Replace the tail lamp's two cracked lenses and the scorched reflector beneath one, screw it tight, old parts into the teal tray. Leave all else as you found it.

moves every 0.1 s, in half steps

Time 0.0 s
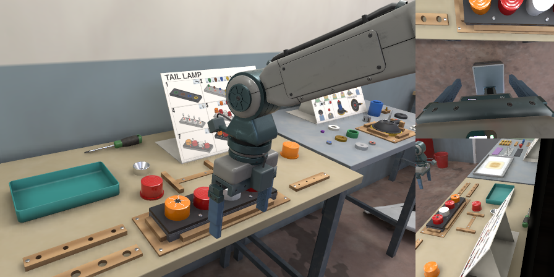C524 R520592365500600499575501566110e578500308

hold
B503500499
B512500498
B523500495
B535500493
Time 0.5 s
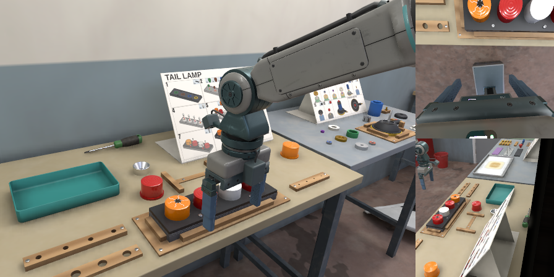C524 R516592370500600499576501565110e575500312

B545500490
B553499488
B559499486
B564499487
B566499489
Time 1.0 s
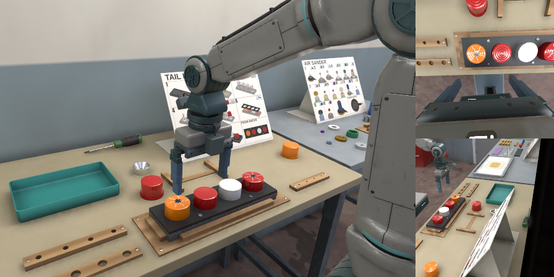C524 R502592394500600499578501562110e557500335

B566499487
B564499488
B559499488
B553499490
B545500492
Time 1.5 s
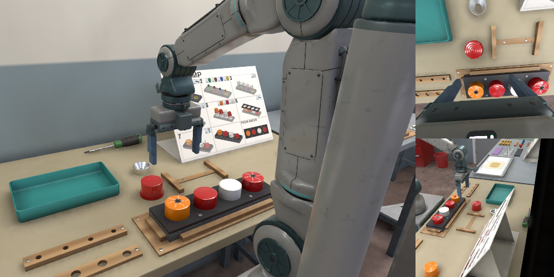C524 R484592426500600499581501558110e538500362

B535500494
B523500495
B512500497
hold
hold
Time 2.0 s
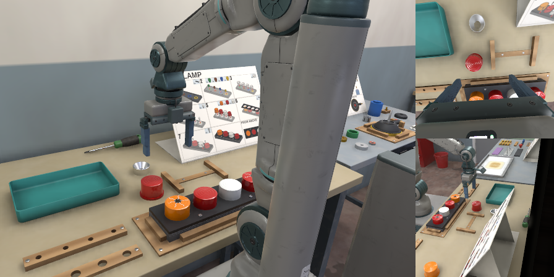C524 R480592434500600499582501557110e532500372

hold
hold
R497502507500504500460
R485508531500520500500
R468516561503538501500
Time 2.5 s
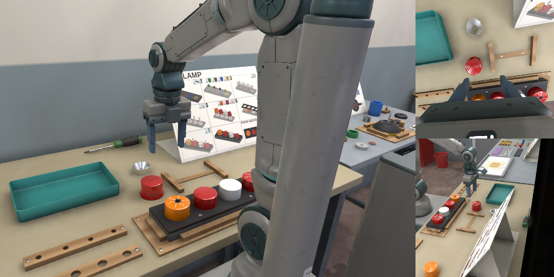C524 R478593439500600500587500548070e530500374

R454522584503550501500
R451524591504556502500
R450524596506558501500
R450524596506560501500
R449524595504560500500
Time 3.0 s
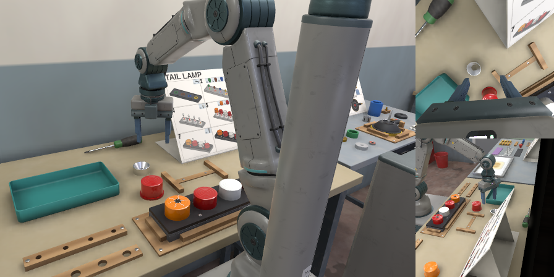C524 R466599461500600502600500503070e514507394

R449524595504558500500
R449524595506558501500
R450524596506560501500
R450522596504560500500
R449520595504558500500
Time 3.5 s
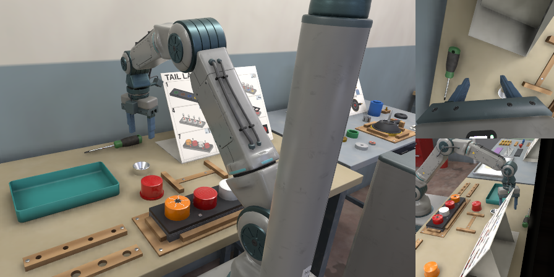C524 R452606490504600504583499444070e496523413

R454516587504554500500
R458514579504550500500
R467510564503540498500
R477508546502528499500
R488502522503514501500
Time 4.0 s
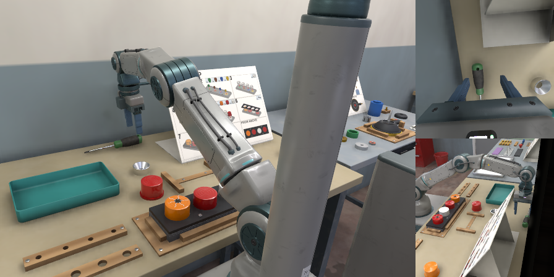C524 R443609507508600504557499418070e485546429

R497500507
hold
R500500500500500500500
hold
R500500500
R499504503500500500482
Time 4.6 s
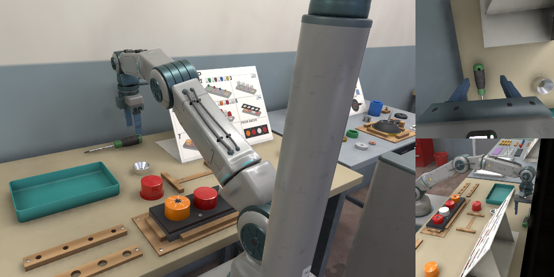C524 R442609507507600505557500418070e485547429

R499530510500498500500
R496554517
R496560517
R495548515
R497534509
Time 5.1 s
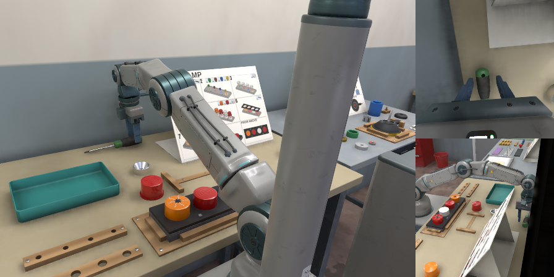C524 R442621510507600505557500418052e483554433

R497526507
R499514503
hold
hold
hold
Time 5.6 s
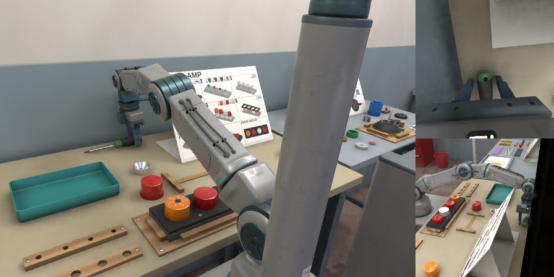C524 R441624511507600505557500418052e483556434

R500500500500500500460
R500500500500500500460
R500500500500500500466
hold
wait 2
R507466488
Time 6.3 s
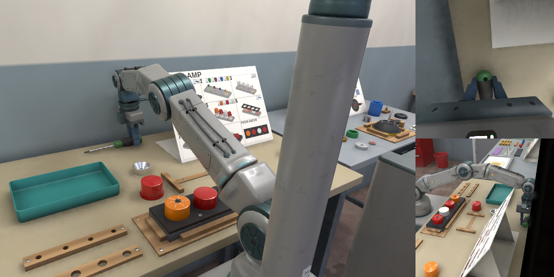C524 R442624511507600505557500418033e483556434

R516430478
R522402467
R523400466
R523398466
R523396466
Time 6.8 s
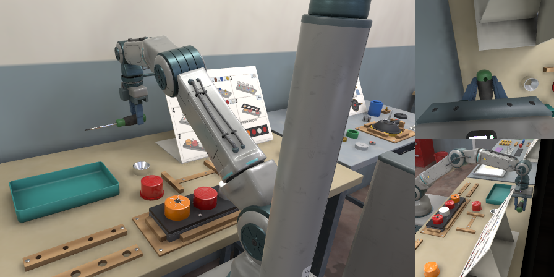C524 R447598503507600505557500418033e488539425

R523396466
R523398466
R523398466
R523396466
R523396466
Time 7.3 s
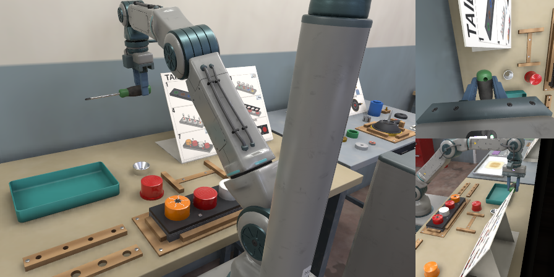C524 R453570493507600505558500418033e494527417

R525398465
R536406463501500497500
R549418461505500492500
R571452459510500486500
R593490459515500479500
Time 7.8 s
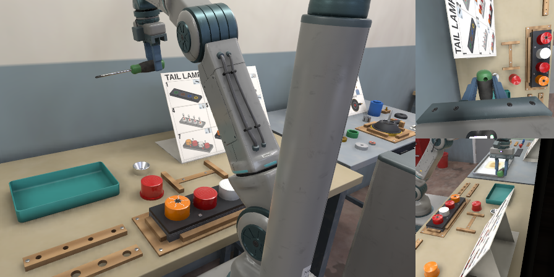C524 R464551484513599509558500418033e501516406

R607508459519500474500
R608512461519500471500
R608512461521500470500
R607510462522500467500
R607510462525500465500
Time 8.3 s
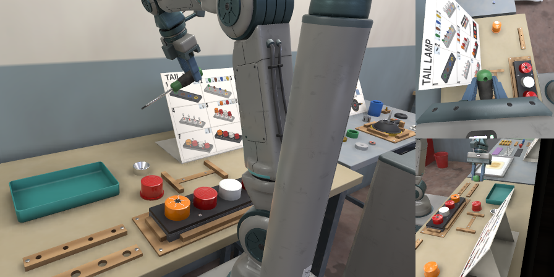C524 R494554473538588527558500419033e518503383

R608510464527502461500
R603516464527502461500
R592528465525500465500
R553560471517500475500
R513590480509500487500
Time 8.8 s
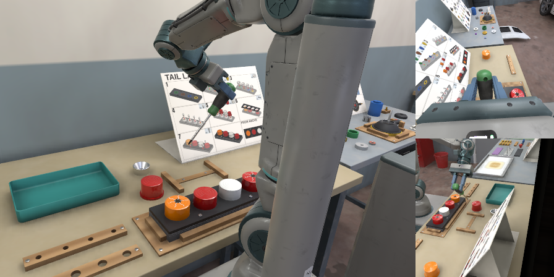C524 R518565463563563545558500418033e533500372

R488606489
R486604490
R488590489
R487572491
R491552494
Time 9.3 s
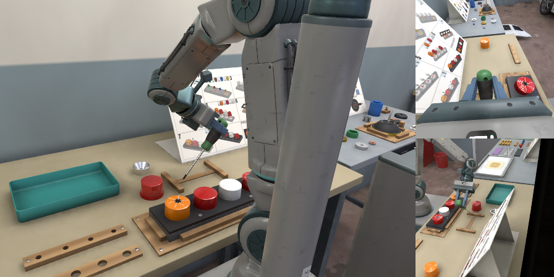C524 R515587461564562545558500418033e523501377

R495536496
R496518498
R499506498
hold
hold
R484490489491500513500
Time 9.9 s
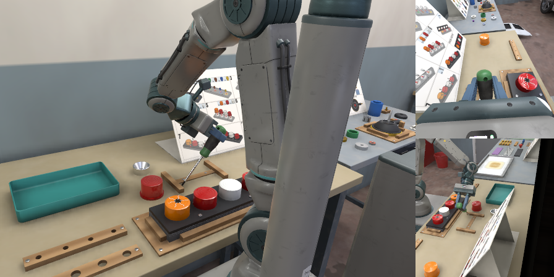C524 R515592460564562545558500418033e520502379

R467482478482500524500
R463480472478500529500
R464482473479500530500
R466482477481500529500
R466484477481500529500
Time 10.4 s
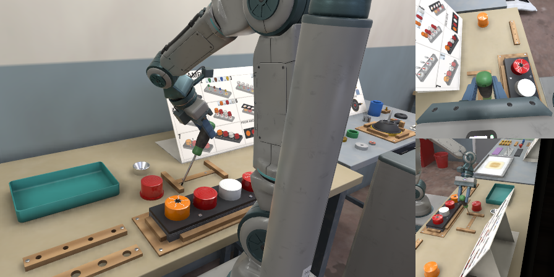C524 R506588454546582533558500418032e529500374

R466486477479500530500
R465488475477500531500
R466490477477500531500
R465492475477500531500
R464496473477502531500
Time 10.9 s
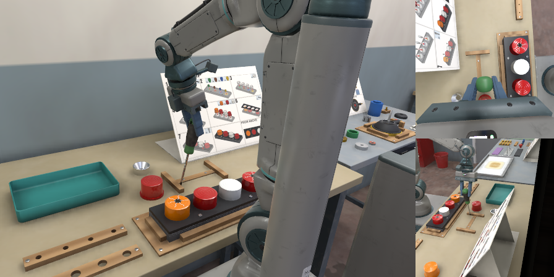C524 R496585448522596516558500418032e533500372

R465498475479500530500
R465504475479500530500
R469506477482500528500
R480504484488500518500
R491504494
